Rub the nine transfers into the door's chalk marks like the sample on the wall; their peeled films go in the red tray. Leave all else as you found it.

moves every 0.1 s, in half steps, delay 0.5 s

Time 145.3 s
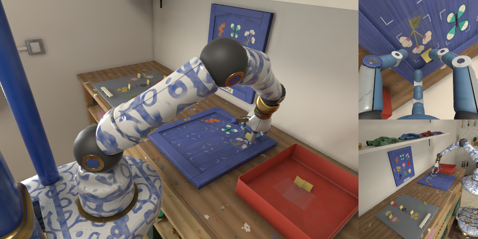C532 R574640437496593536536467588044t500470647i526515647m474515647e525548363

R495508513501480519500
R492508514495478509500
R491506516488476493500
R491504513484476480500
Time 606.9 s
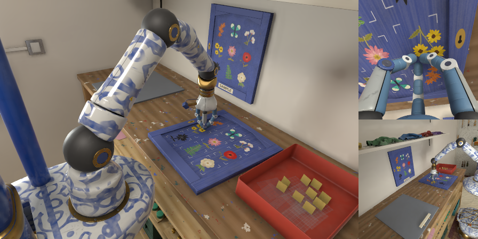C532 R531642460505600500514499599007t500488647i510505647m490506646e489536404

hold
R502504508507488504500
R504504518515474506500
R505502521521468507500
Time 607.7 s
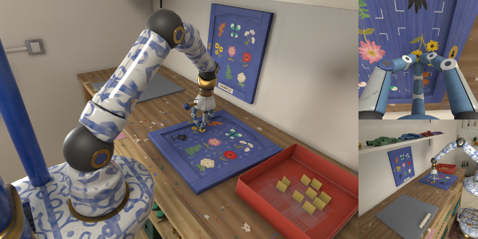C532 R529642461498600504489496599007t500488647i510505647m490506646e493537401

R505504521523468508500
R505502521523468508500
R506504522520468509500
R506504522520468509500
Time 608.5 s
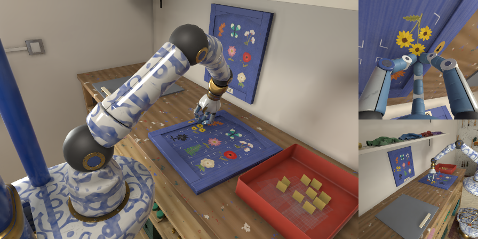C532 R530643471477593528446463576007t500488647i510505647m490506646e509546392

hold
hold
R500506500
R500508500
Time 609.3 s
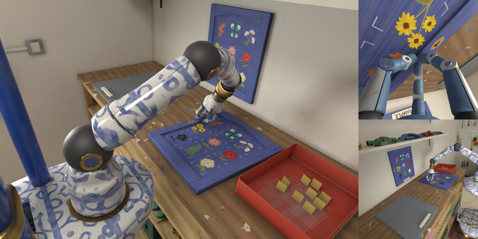C532 R530643474469589534437454563007t500488647i510505647m490506646e514552390

R495502497
R495502497
R494502494
R497502494
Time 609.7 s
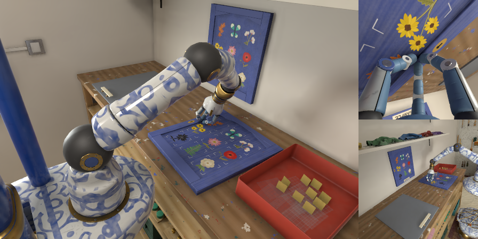C532 R530645474469589534437454563007t500488646i510505647m490506646e515552391

R499502493
R499502493
R499502493
R498502492
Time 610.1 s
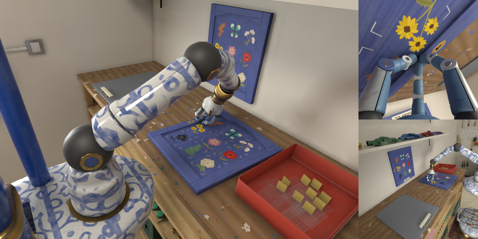C532 R529645474469589534437454563007t500488646i510505647m490506646e514552390

R497502494
R497502494
R497502494
R499500493
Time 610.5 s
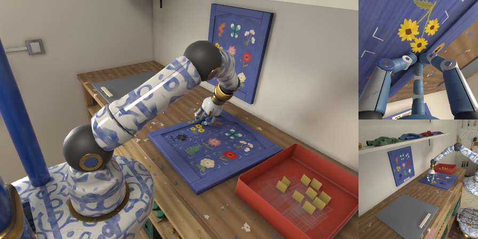C532 R529645472469589534437454563007t500488646i510505647m490506646e514551389

R502492496497502501500
R504482500496506500500
R502484496490514497500
R500492488485524494500
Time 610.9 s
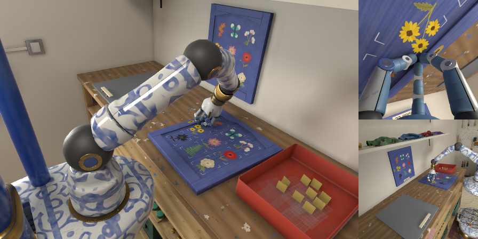C532 R529645471469589534437454563007t500488646i510505647m490506646e514550388

R497500485480532491500
R495502484480534491500
R495502484479532493500
R495502484479532493500
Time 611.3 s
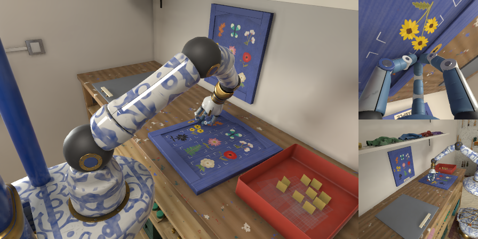C532 R529642470472591532442458569007t500488646i510505647m490506646e512547388

R494502485477532492500
R496502486478532490500
R497504485479532493500
R497502485479532493500
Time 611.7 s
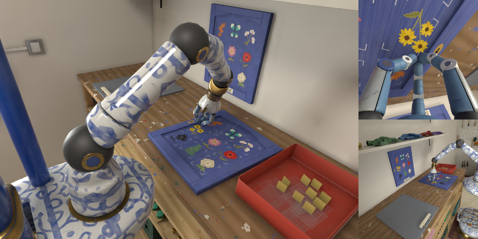C532 R529642466484596523458472587007t500488646i510505647m490506646e504540392

R495502484479532493500
R496502486480530491500
R499504490487518495500
hold
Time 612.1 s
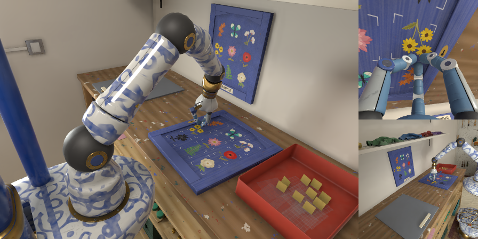C532 R529642463493599513476486596007t500488646i510505647m490506646e496537398

hold
hold
R492504486494504499500
R483504473489510499500
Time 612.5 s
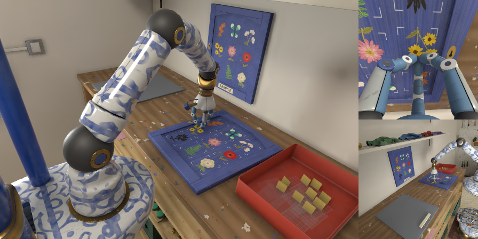C532 R528642460500600500496500600007t500488646i510505647m490506646e491537403

R480504466488512500500
R482504467487512502500
R483508465486510501500
R480508466487510499500
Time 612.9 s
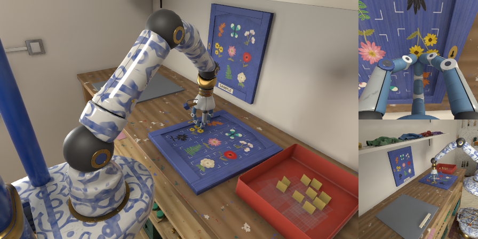C532 R527642458500600498498502600007t500488646i510505647m490506646e490536403

R481506469488510500500
R486506472490510501500
R492512482493506501500
R497516494
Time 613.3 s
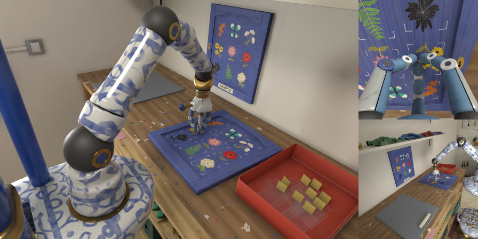C532 R524643452499599490505510599007t500488646i510505647m490506646e488535403

R498516499
R500514500
R502512501i500501500
R504512502
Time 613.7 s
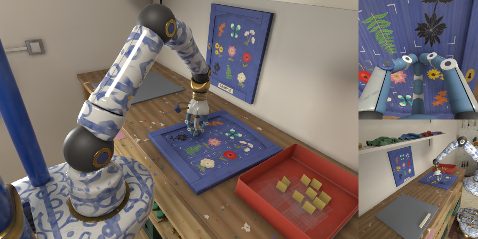C532 R521644446498599483511517598007t500488646i510505647m490506646e486534403

R506510501m499502501
R506510501i500503502
R508510502i500504502m498503502
R507508504i500505502
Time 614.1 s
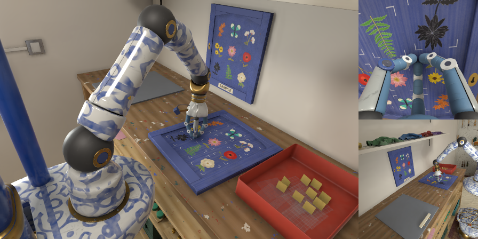C532 R521646446498599483511517598005t500488646i510504646m491504645e486535404

R508508502i500506502m497504503
R507508504m496504503
R507510504i501507503m495505503
R507510504
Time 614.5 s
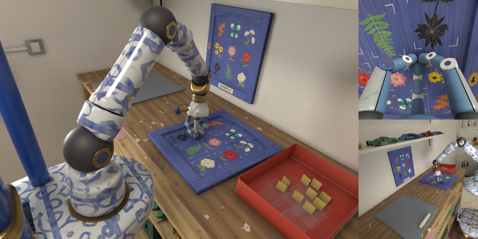C532 R521646446498599483511517598004t500488646i510503645m492504645e487535404

R507510504i502508503m494505504
R507508504m493505504
R506500501i502509503
R504492500i503508503m493505504
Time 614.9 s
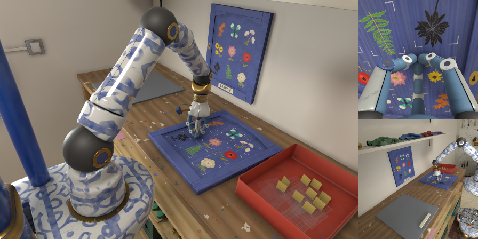C532 R522646447498599483511517598003t500488646i509503645m493504645e487536405

R506488510504496500500m494504503
R509488525512490500500i501499500m498501500
R513492535514486499500i500495498m503497498
R516496541516484500500i499494498
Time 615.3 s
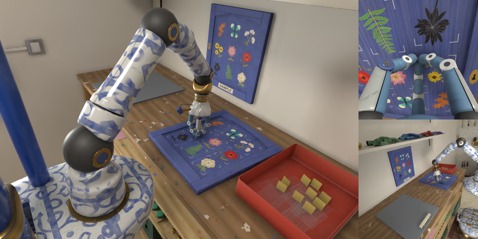C532 R524645447498599483511517598008t500488646i509509647m490507647e488536405

R515498543519484499500m503497498
R515498540519486499500
R509498525512492500500m501499499
R503502511504496500500
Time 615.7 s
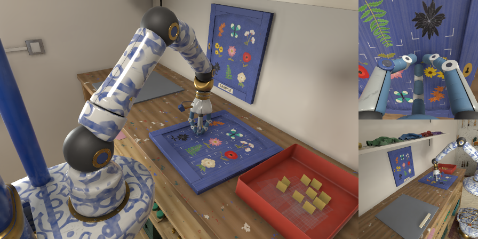C532 R525643452499599489505511599012t500488647i511510648m487509649e488535403

hold
hold
R487502499503490511500
R474504502506478519500
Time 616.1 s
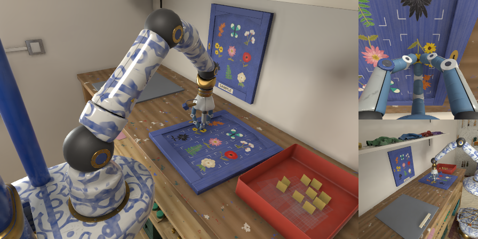C532 R528642460500600500496500600008t500488647i510506647m490506647e491537403

R470504502507472524500
R470504502507472524500
R470504502509474525500
R470506502508474527500
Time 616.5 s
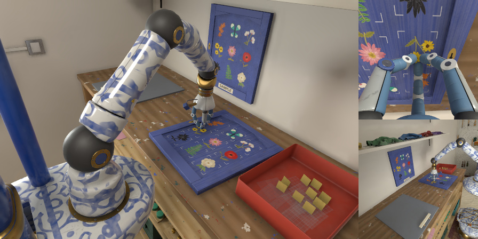C532 R527642460497600501493499600007t500488647i510506647m490506647e492537402

R469506503506474526500e524518497
R469508503507474524500e521520500
R476510503506480519500
R488514500503488511500
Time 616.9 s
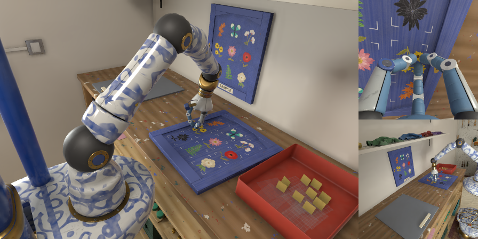C532 R520643460480598504474491596007t500488647i510506647m490506646e498539399

R496516500
R498518499
R501512498
R503508499
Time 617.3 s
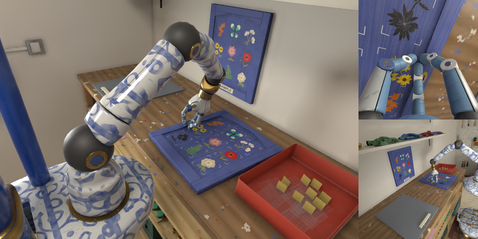C532 R513644461463593503460481590007t500488647i510506647m490506646e503544399

R505508498
R507508499m499500501
R507508499t500497502
R505506498t500496503
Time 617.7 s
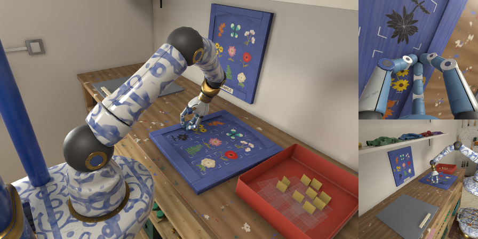C532 R513646461461592502459480589006t500490645i510506647m491506646e504546400

R506506497t500495503m497499501
R506508497t500494503
R506508497t500493503m497499501
R506508497
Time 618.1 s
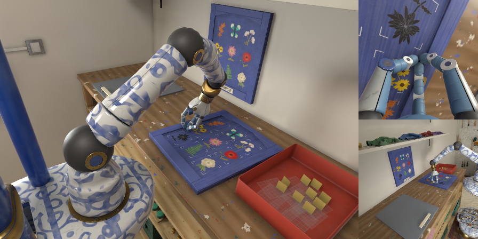C532 R514646461461592502459480589004t500491645i510506647m492506646e504546399

R508508498t500492504m496499502
R506506497t500491504
R504496497
R504488497497504496500t500491503m496499501
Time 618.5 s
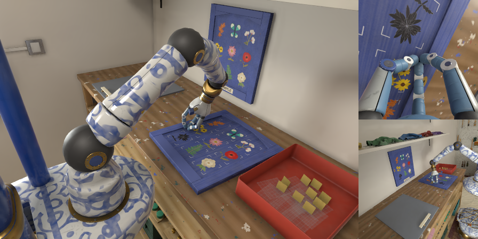C532 R514646460461592503459480589004t500492645i510506647m492506646e505546399

R512486500495514488500m499500500
R522490501494524478500t500501499m501501499
R528496499494528474500t500505498m502501499
R530498500494528474500t500506498
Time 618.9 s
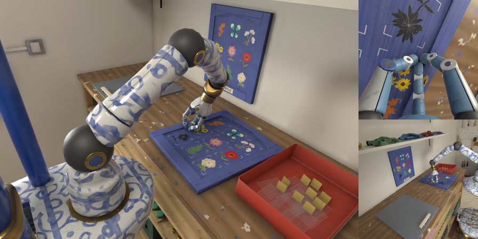C532 R516645460461592502459480589009t500486648i510506647m489505648e505546399

R530500500491528475500
R530500500491528475500
R530500500492528473500
R527500501494528474500
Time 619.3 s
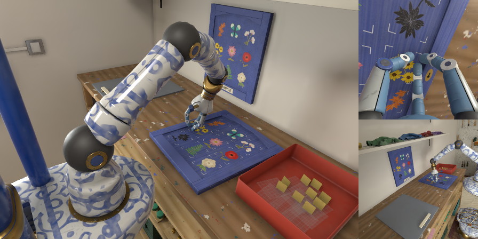C532 R520643460473596504470488595010t500485648i510506647m489505647e500541399

R517500502495518484500
hold
hold
hold
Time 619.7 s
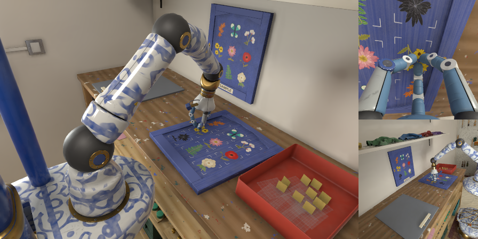C532 R527642460492600502488497599007t500489647i510506647m490506647e493538402

R492504502494512494500
R484504505486526488500
R481504506484534484500
R481504506484534484500
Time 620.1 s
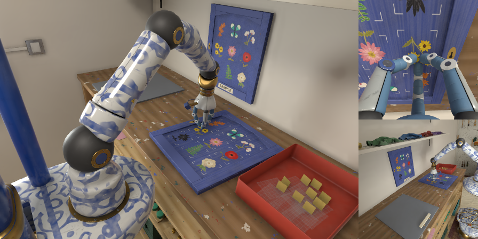C532 R529642460500600500496500600007t500489647i510506647m490506647e491537403

R483504507483534486500
R482506508483532486500
R483506507481532485500
R484504505481534485500
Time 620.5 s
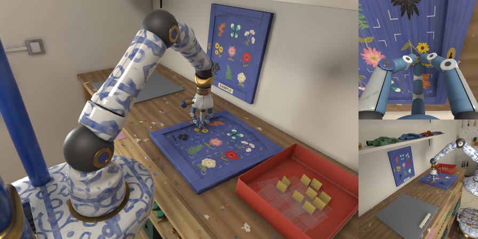C532 R527642461506600492511507599007t500489647i510506647m490506647e486538408

R481506506484534484500
R483506507484532484500
R483506507483532486500
R485506506484532487500
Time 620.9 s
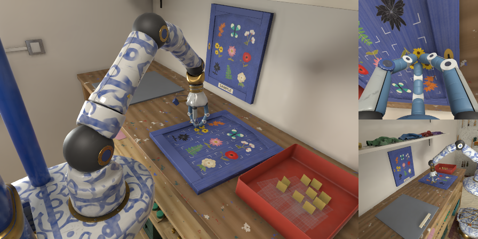C532 R524642462513597478536516592007t500489647i510506647m490506647e479542416

R489510503490520492500
R496512500
R500516500498500499500
R502516501
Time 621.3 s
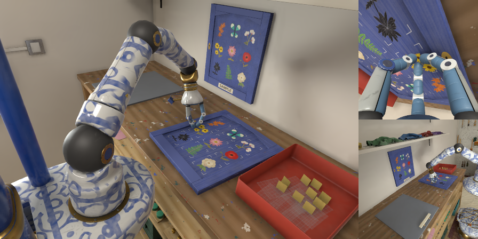C532 R520643463517591463559521578007t500489647i510506647m490506647e474549424

R504512502500500500500
R506510501i505503503
R510510503i507505504
R509508505
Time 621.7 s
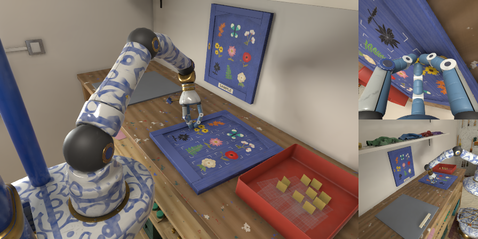C532 R519644463517589457566522572005t500489647i508504645m490506647e474553427

R511508506i508508505
R511508506i509509506
R511508506i510511506
R511508506i511512506
